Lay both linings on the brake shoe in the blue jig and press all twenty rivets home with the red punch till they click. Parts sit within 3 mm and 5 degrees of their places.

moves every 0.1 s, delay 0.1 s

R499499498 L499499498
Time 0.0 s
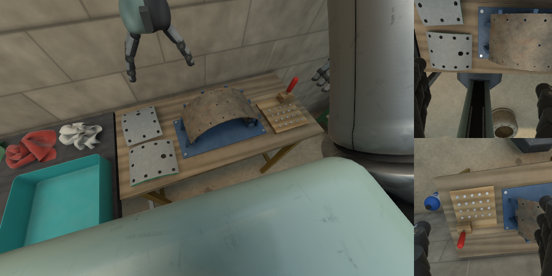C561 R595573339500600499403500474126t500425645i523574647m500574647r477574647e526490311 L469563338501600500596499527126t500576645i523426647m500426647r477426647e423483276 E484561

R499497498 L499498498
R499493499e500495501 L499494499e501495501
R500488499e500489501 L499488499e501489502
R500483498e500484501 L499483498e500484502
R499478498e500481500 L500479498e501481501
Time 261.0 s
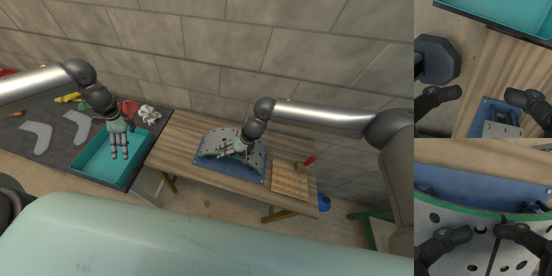C556 R534664334488599503401488504027t500477629i523595635m500521631r477597634e603567298 L412641344500600500506500600046t500533629i523397629m500469631r477398630e366554291 E510556

R520479497500505499500t500502500i500507495m500498500
R540485495499510499500t500503500m500496500
R558495493498515498500t500503500i500502498r500503498
R568504492498517498500i500501499r500505496
R568510493499518498500r500504496e532497469
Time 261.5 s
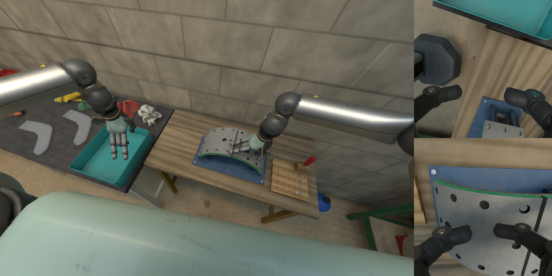C556 R557659331492600503404491525022t500479629i523600631m500519631r477600632e618564286 L412641344500600500506500600046t500533629i523397629m500469631r477398630e366554291 E510556

R565516494499517498500i500503497r500503497
R562521494498517498500
R559529494498516498500r500503498
R556535495499515498500
R552541495499513498500i500502498r500503497
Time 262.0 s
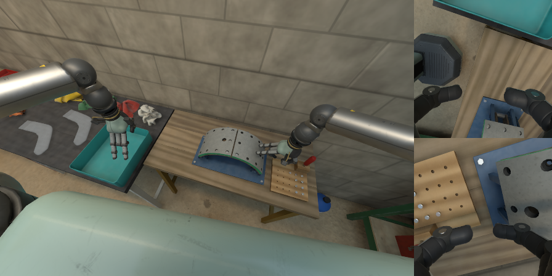C556 R590673329496600502416496554021t500480629i523600631m500519631r477601631e628567272 L412641344500600500506500600046t500533629i523397629m500469631r477398630e365554291 E510556

R548545495499512498500
R545550495500512498500r500501499e495520500
R540550496500511498500i500504496
R530542497500508498500i500504496
R519533498500505499500i500503498
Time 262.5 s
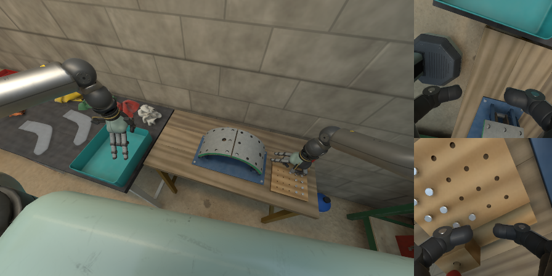C556 R612699327499600500428500570021t500480629i523600632m500519631r477603629e625578271 L412640344500600500506500600046t500533629i523397629m500469631r477398630e365554291 E510556

R509524499
R503518499501501499500i500503497
R500510499
Ri500501499
hold
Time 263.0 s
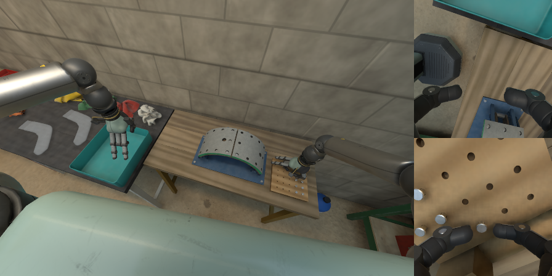C556 R615707327500600500430500572021t500480629i523602629m500519631r477603629e622583272 L412640344500600500506500600046t500533629i523397629m500469631r477398630e365554291 E510556

hold
Rt500501500m500498499
R499500499t500505500m500495499
Rm500495500
Rm500495500
Rt500503500m500495500
Rt500503500m500495500
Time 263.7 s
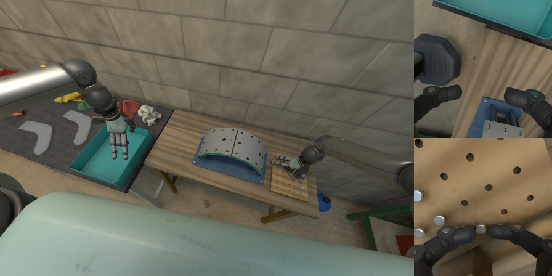C556 R615707327500600500430500572011t500484629i523603629m500513631r477603629e622583272 L412640344500600500506500600046t500533629i523397629m500469631r477398630e365554291 E510556

Rt500503500m500495500
Rt500504500m500495500
R500498498t500500499m500498499
R500497498t500502498i500496503m500496497r500496503
R501496499i500494505m500496497r500494505
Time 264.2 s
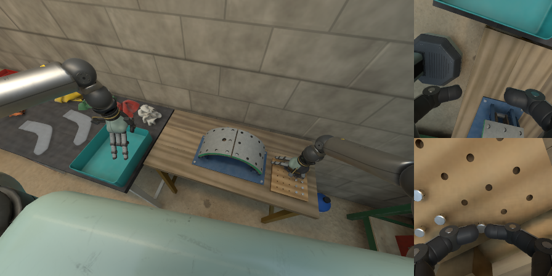C556 R615707326500600500430500572006t500486629i523602629m500509631r477602629e623583272 L412640344500600500506500600046t500533629i523397629m500469631r477398630e365554291 E510556

R500493499t500504498i500494505m500495497r500494505
R499482499i500494505r500494505
R495471499500498501500i500494505r500494505
R482461499502493503500i500493505r500493505e514476492
R467455499504489505500
